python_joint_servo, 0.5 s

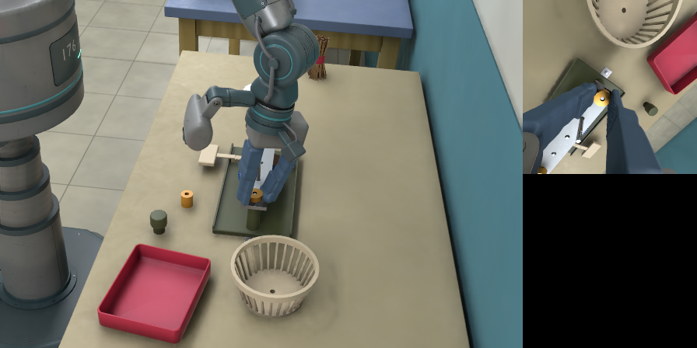R joints 27 62 78 -12 47 -132, 566 -319 82, -17 -8 -98, -90 -39 19, 23. Torso joints 256. Camera 656 -1173 771, -7 80 -60, 99 12 5
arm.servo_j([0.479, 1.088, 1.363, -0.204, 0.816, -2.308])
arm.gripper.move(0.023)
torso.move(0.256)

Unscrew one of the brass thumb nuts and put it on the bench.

arm.servo_j([0.467, 1.047, 1.454, -0.311, 0.674, -2.822])
arm.gripper.move(0.000)
